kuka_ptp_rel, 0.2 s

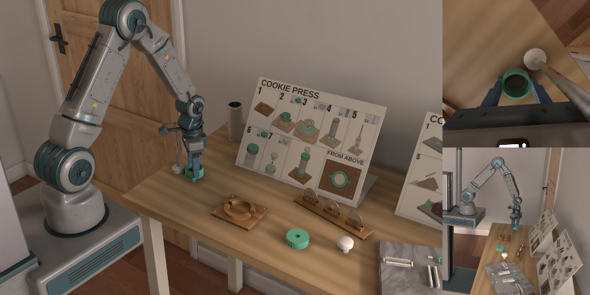R joints -5 34 -5 120 7 27 27, 488 3 30, -1 0 -100, 54 84 0, 57. Torso joints 556. Base. Camera -410 -952 887, 63 58 -52, 67 -74 -3

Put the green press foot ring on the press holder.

PTP_REL {A1 1.88, A2 -2.62, A3 0.35, A4 0.29, A5 -1.26, A6 2.28, A7 -3.14}
GRIP(47.3)
